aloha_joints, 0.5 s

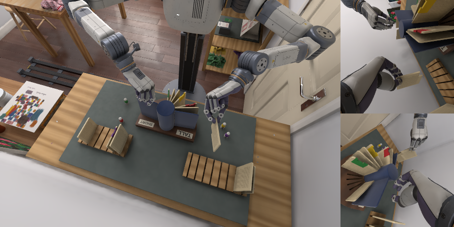R joints 95 42 -93 99 92 -45 -30, 604 -73 1103, 39 -1 -92, 16 99 6, 16, tips 15 31 124, 24 62 126, 6 62 125, -10 40 66, -21 39 59. L joints 76 61 -71 114 55 -41 -31, 631 211 1142, 80 19 -57, -25 97 -2, 0, tips 15 -39 124, 24 -54 125, 7 -54 125, -10 -43 56, -22 -41 51. Torso joints 756. Base. Camera 910 128 1678, -43 -13 -89, -27 96 -1
[1.326, 1.067, -1.247, 1.992, 0.953, -0.721, -0.534, 0.00, 0.015, -0.039, 0.124, 0.024, -0.054, 0.125, 0.007, -0.054, 0.125, -0.010, -0.043, 0.056, -0.022, -0.041, 0.051, 1.663, 0.726, -1.618, 1.727, 1.608, -0.781, -0.522, 0.17, 0.015, 0.031, 0.124, 0.024, 0.062, 0.126, 0.006, 0.062, 0.125, -0.010, 0.040, 0.066, -0.021, 0.039, 0.059, 0.756, 0.000, 0.000, 0.000]

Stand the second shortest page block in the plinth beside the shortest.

[1.402, 0.786, -1.213, 2.246, 0.618, -1.321, -0.025, 0.00, 0.017, -0.055, 0.118, 0.022, -0.045, 0.122, 0.006, -0.046, 0.121, -0.010, -0.043, 0.056, -0.022, -0.042, 0.051, 1.536, 0.682, -1.491, 1.284, 1.967, -0.938, -1.197, 0.17, 0.015, 0.032, 0.124, 0.024, 0.062, 0.125, 0.006, 0.062, 0.125, -0.010, 0.040, 0.066, -0.021, 0.039, 0.060, 0.757, 0.000, 0.000, 0.000]
